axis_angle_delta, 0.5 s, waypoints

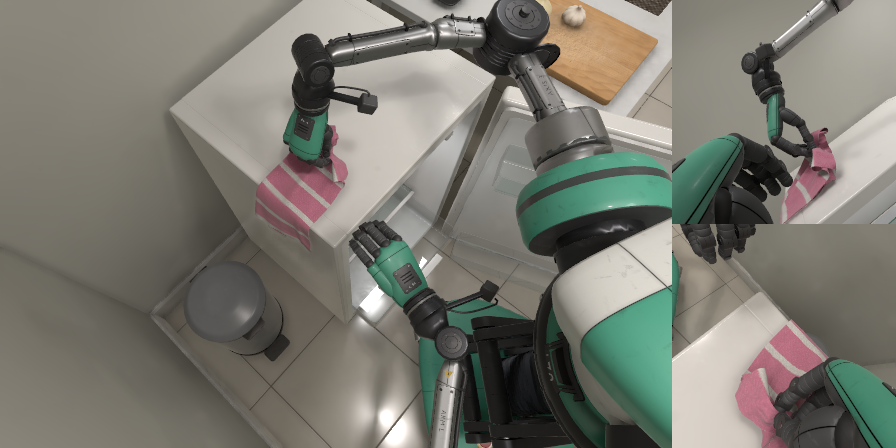R 454 -429 915, -25 -36 -90, 52 74 -43, 0, tips 18 55 118, 23 63 127, 4 46 122, -13 49 122, -27 51 109. L 373 -236 904, 38 -65 -66, -34 57 -75, 39, tips 15 -20 124, 21 -74 125, 4 -74 125, -13 -74 122, -28 -77 109. Camera 425 42 1637, 2 -40 -92, -100 5 -5

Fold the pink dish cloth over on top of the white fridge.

right position: -5.4 -4.5 0.5; rotation: 0.06 0.01 1.00 1.0; thumb: 0.3 2.5 -1.8; index: -0.4 -3.0 -1.4; middle: 0.1 -0.2 -0.3; ring: 0.0 0.0 0.0; little: 0.0 0.1 0.0
left position: 0.0 0.0 0.0; gripper: 3.9; thumb: 0.0 0.0 0.0; index: 0.0 0.0 0.0; middle: 0.0 0.0 0.0; ring: 0.0 0.0 -0.1
